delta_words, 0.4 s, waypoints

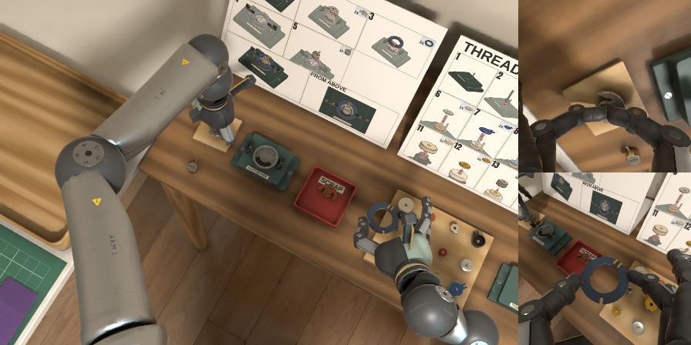R 213 1107 286, -13 64 75, 99 -1 17, 51, tips 0 -35 145, 23 78 145, 0 34 146, -23 78 145. L -100 1251 531, -3 100 4, 53 5 -85, 0, tips 0 11 128, 23 -94 136, 0 -7 130, -23 -96 135. Camera 1271, -1 95 32, 100 1 0

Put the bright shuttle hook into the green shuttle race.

R right 0 close 15t500511498i500500500m500483497r500501500 L up 11 near 1t500497498i500506504m500504497r500505504
